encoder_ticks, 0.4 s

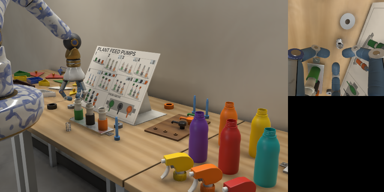R joints -57 55 -42 105 54 43 5, 471 196 56, -1 0 -100, 94 -35 -1, 30, tips 0 -23 132, 20 11 133, -20 11 132. Torso joints 584. Base. Camera -231 -952 435, 67 69 -27, 71 -70 -1
1402,2679,1574,3242,2666,2534,2103,30,0,-23,132,20,11,133,-20,11,132,584,0,0,2048

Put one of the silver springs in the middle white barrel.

1404,2702,1585,3217,2679,2530,2128,29,0,-23,132,20,11,132,-19,11,132,584,0,0,2048
